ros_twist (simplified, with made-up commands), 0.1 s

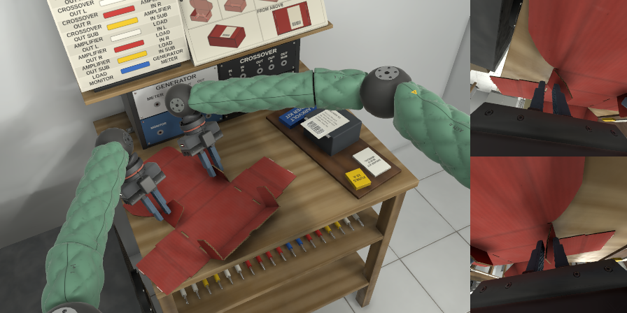R 887 -141 36, -55 4 -84, 1 -100 -5, 18. L 879 49 35, -54 -8 -84, 7 -100 5, 16. Base. Camera 211 362 968, 52 -45 -73, -69 -72 -6

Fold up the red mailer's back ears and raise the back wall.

right_twist: {linear: {x: -0.003, y: -0.001, z: -0.003}, angular: {x: -0.04, y: 0.03, z: 0.04}}
right_gripper: {position: 0.001}
left_twist: {linear: {x: -0.001, y: 0.006, z: -0.001}, angular: {x: 0.02, y: 0.05, z: -0.04}}
left_gripper: {position: 0.000}
cmd_vel: {linear: {x: 0.000, y: 0.000}, angular: {z: 0.00}}
